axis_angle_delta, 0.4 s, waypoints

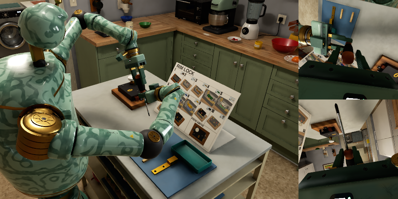R 435 173 212, -38 83 -42, -91 -41 0, 26. L 425 197 266, 17 -39 -90, -38 82 -43, 48. Base. Camera 188 -811 797, 23 82 -52, 96 -27 0

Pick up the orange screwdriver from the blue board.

right position: 0.1 0.0 -0.1; rotation: -0.06 -0.84 0.55 0.5; gripper: 0.0
left position: 0.0 0.0 0.2; rotation: 0.38 0.37 0.85 0.6; gripper: 0.0
base: 0.0 0.0 0.0
